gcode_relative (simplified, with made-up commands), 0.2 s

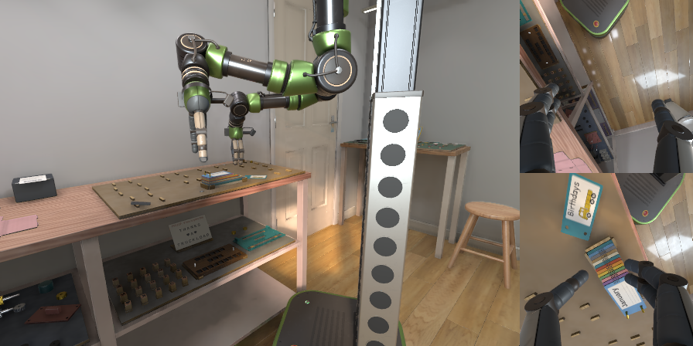R 451 -75 106, 0 4 -100, -60 80 4, 51, tips 0 -34 145, 12 33 147, -12 33 147. L 321 392 213, 0 0 -100, -58 82 0, 126, tips 0 75 145, 12 -74 147, -12 -74 147. Base. Camera -19 923 295, 33 -92 -22, -94 -34 -3

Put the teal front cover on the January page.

T1 G91 G1 X-16.6 Y-32.5 Z-2.5 A-0.6 B0.1 C-7.8 S50.7
T1 M100 (middle) 0.0 0.1 -1.1
